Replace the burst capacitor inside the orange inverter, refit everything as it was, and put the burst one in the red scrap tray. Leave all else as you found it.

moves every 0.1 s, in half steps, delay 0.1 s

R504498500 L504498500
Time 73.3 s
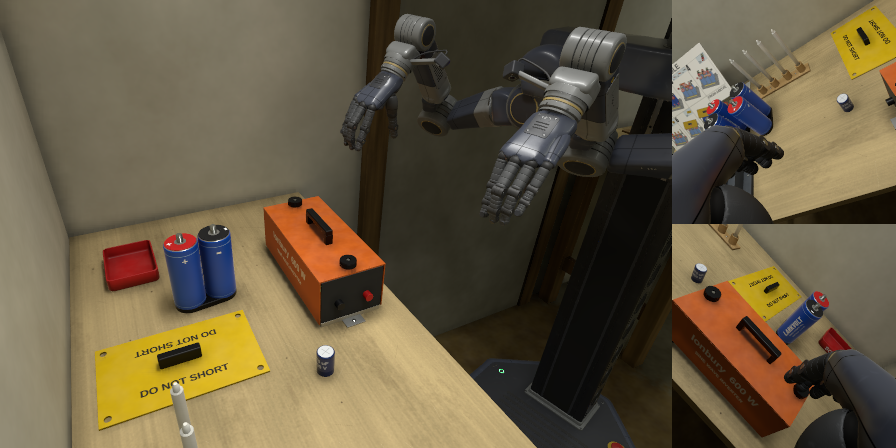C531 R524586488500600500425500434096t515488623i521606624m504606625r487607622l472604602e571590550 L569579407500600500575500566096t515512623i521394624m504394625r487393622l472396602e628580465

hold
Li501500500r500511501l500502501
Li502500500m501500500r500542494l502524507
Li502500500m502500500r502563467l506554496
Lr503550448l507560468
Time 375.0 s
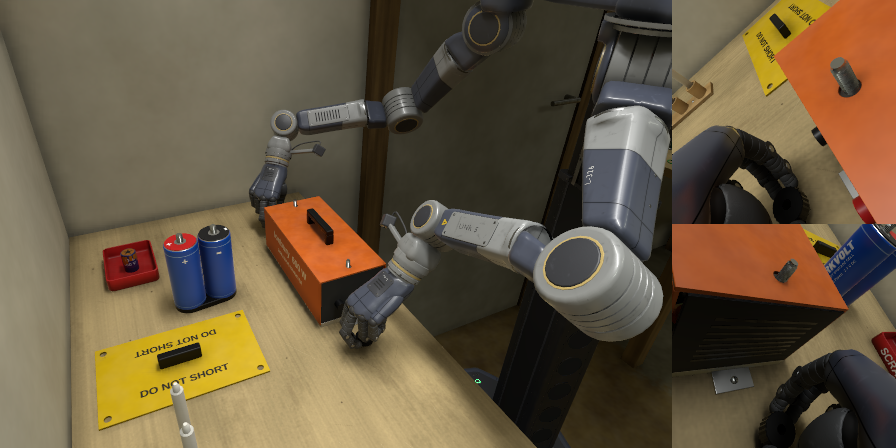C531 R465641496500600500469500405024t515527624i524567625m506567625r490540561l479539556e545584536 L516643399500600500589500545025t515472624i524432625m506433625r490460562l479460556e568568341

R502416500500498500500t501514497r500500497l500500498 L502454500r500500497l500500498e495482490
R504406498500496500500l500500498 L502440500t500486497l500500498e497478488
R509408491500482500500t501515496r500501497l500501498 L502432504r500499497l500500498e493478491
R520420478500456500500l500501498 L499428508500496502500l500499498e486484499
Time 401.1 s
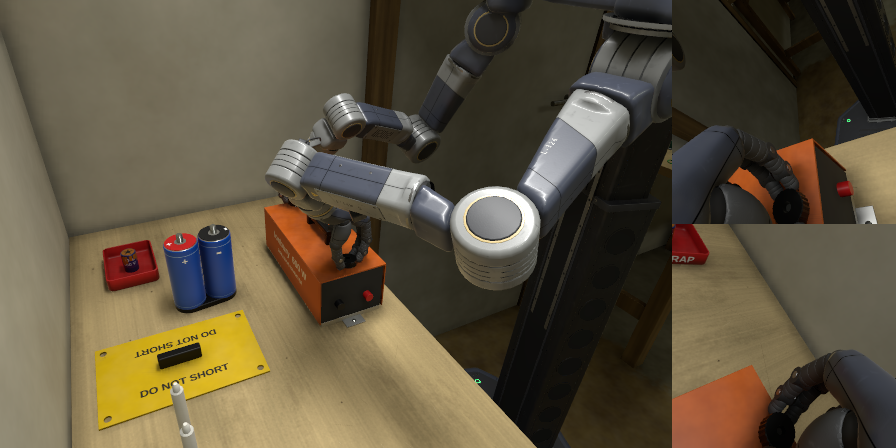C531 R480618478500600500416500555024t515527624i524565626m506566626r490543556l478542551e552596517 L508618421500600500431500427025t515473625i524435625m507434625r490458556l478458551e547566357

R504494502500490502500t500499500i501500500m500501500l500500501 L504496502500490500500t500501500i500499500m500499500
R504496502500454500500t500499500i501501500m500502500 L504496502500456500500t500502500i500498500m500498500e532514475
R504498502500412498500t500498500i500503500m500503500 L504498500498412500500t500502500i500497500m500497500
R504500500500390498500t499497500i500504500m500504500e554504543 L506498499500390500500t501503500i500496500m500496500
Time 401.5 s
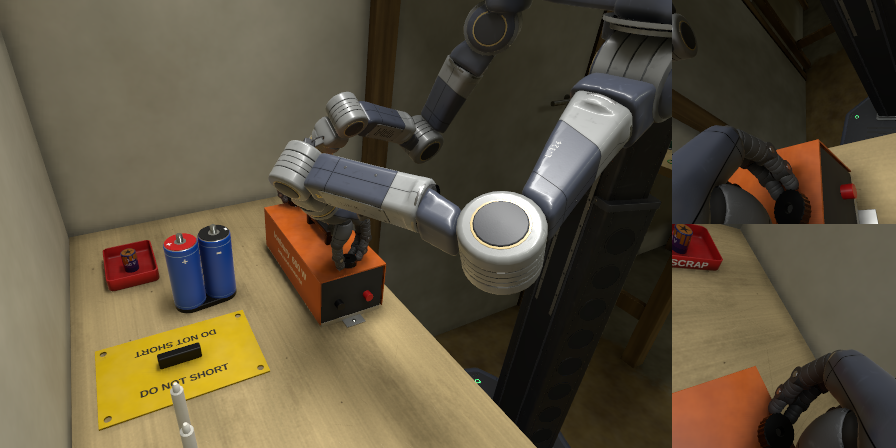C531 R480618478500600500405500532028t515525625i525567626m506568626r490543556l478542551e560597521 L508618421500600500451500413029t515476625i524433625m507432625r490458556l478458551e555570352

R504500500500386500500t499496499i499505499m500504499r500498503l501498502 L504498500500386502500t501503499m500496500r500500503l501502502
R502500502500388500500r500499503l500499503 L500500500500386500500t500502499i500498500r500501504l500501503e593544481
R500500502498388500500t500499500i499501500m500501500r500498507l501498505 L500500502500388500500i500499500r501503504l500502506
R500500502498390500500l500500503 L500500502500390500500t500499500r500501505
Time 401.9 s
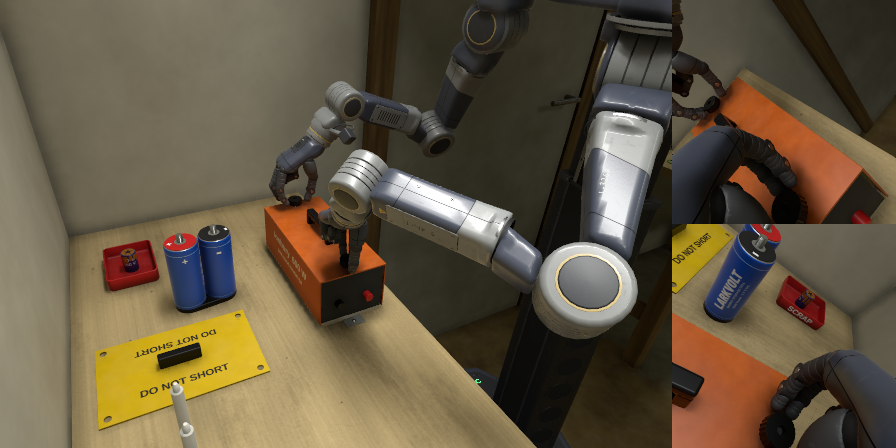C531 R480618478500600501414501450036t515521624i524572625m506572625r490542559l478540554e561593533 L509618421500600500535499406036t515479624i524429625m507428625r490458559l478460554e576580348

R500500502500390498500r500500503 L500498502500390500500r500501505l500500503
R502500502500390498500r500500502l500500502 L502498500500390500500r500499503l501500502
R502498502498390498500r500500502 L502500500500390500500r500500502
R502498500498392498500 L502500498498392500500r500500502
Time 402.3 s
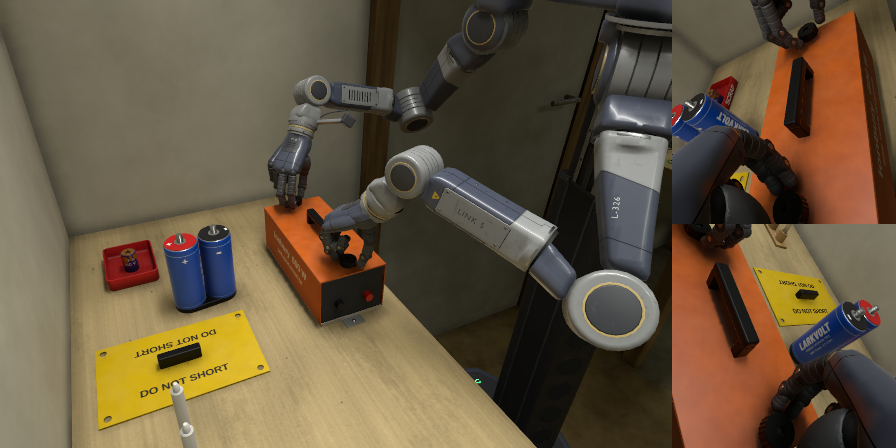C531 R480618478500600501479501402036t515521624i523572626m506572626r490541564l478540557e545580541 L508618421500600501593500462035t515478624i524429625m507428625r490460564l478461558e587594362

R500496498498398500500l501500501 L504502498498398498500l500500501e480534586
R500498498500404500500l501500501 L504504498498402498500
R502498498500404500500e421442453 L504504496498404498500e428498547
R502498498500406500500 L506502497498406498500
